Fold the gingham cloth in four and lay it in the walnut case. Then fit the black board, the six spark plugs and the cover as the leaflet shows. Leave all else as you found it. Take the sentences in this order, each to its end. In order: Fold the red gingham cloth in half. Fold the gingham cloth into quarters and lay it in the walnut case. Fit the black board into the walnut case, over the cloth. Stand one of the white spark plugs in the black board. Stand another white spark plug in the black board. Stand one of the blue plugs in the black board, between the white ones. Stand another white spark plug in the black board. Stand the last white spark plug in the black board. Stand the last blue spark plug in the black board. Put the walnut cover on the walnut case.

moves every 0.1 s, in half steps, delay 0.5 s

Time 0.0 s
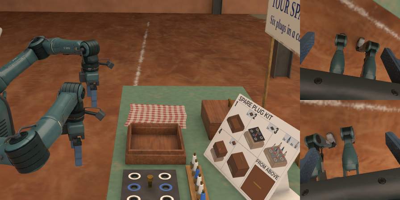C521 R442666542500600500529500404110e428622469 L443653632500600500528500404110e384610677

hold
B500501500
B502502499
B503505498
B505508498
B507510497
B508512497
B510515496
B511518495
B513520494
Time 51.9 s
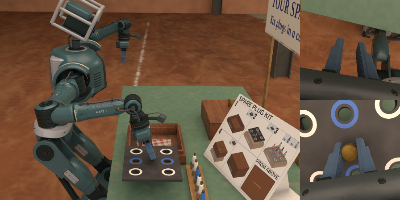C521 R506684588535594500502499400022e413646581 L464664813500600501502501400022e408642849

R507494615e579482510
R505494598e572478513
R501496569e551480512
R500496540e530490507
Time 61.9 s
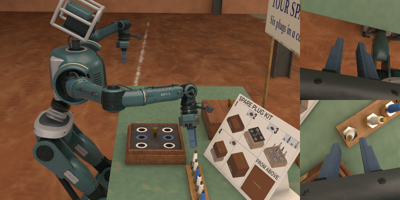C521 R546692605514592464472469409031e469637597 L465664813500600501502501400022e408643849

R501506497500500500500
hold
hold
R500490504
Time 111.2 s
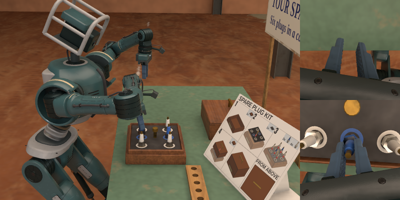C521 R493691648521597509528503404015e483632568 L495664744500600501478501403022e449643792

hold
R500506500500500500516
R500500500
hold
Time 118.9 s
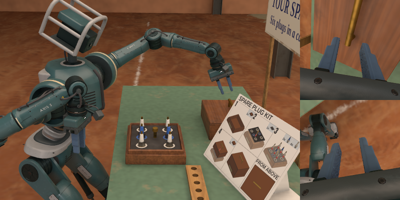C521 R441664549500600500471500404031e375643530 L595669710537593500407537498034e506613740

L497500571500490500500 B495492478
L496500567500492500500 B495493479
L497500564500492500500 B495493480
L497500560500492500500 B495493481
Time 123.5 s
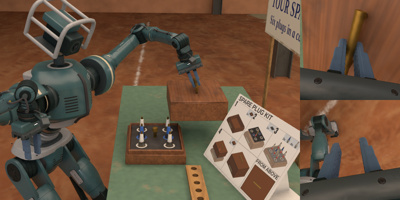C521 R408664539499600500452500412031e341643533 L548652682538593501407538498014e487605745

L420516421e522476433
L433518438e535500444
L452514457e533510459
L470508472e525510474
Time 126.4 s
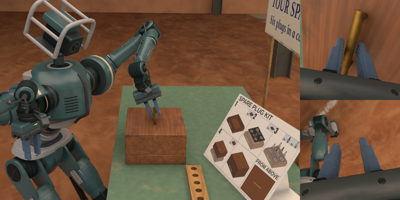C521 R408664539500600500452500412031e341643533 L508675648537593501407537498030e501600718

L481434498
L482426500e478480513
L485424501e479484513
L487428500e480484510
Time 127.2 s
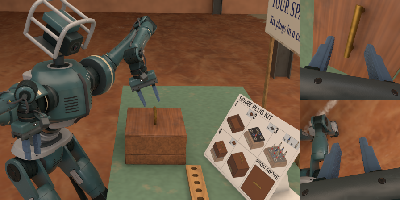C521 R408664539500600500452500412031e341643533 L503654648537593501407537499051e494593721

hold
hold
hold
hold
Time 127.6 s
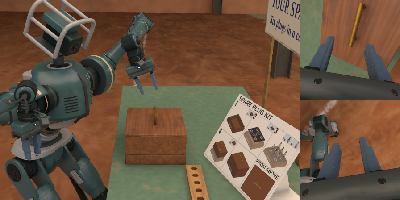C521 R408664539500600500452500412031e341643533 L501646648537593501407537499051e491591722

hold
hold
hold
hold
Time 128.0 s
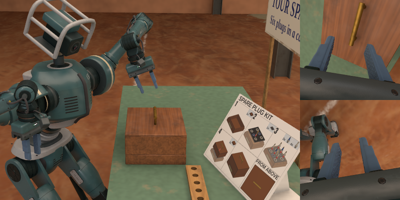C521 R408664539500600500452500412031e341643533 L501646648537593501407537499051e491591722

hold
hold
hold
hold
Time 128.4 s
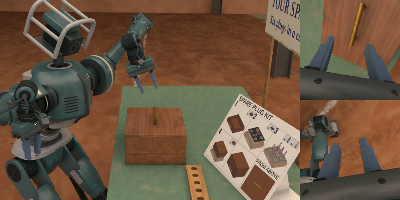C521 R408664539500600500452500412031e341643533 L501646648537593501407537499051e491591722

done
